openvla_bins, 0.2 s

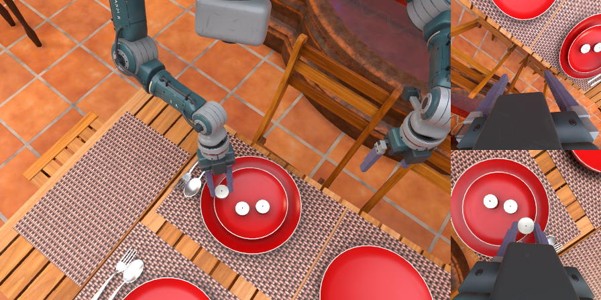R -10 100 881, 10 72 68, -97 23 -10, 34. L 345 32 752, 0 42 91, -100 9 -4, 80. Camera 1636, 0 -42 -91

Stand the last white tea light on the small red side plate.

157 124 133 128 123 118 77 128 128 128 128 128 128 255
